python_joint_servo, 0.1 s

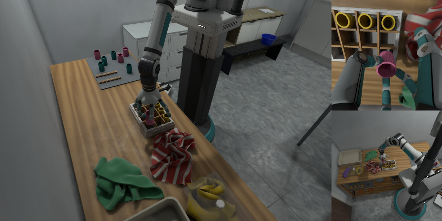R joints -22 63 81 0 37 -1, 621 231 127, 0 0 -100, 92 39 0, 37, tips 0 -27 145, 89 -29 145, 15 22 146, -16 21 146, -89 -29 145. Torso joints 867. Base. Camera 1054 738 769, -54 -50 -68, -71 70 5
arm.servo_j([-0.388, 1.096, 1.405, 0.002, 0.640, -0.013])
arm.gripper.move(0.037)
arm.move_thumb(0.000, -0.027, 0.145)
arm.move_index(0.089, -0.029, 0.145)
arm.move_middle(0.015, 0.022, 0.146)
arm.move_ring(-0.016, 0.021, 0.146)
arm.move_little(-0.089, -0.029, 0.145)
torso.move(0.867)
base.move(0.000, 0.000, 0.000)

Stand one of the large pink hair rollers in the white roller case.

arm.servo_j([-0.388, 1.139, 1.377, 0.002, 0.625, -0.013])
arm.gripper.move(0.023)
arm.move_thumb(0.000, -0.017, 0.141)
arm.move_index(0.089, -0.029, 0.146)
arm.move_middle(0.009, 0.014, 0.143)
arm.move_ring(-0.010, 0.012, 0.142)
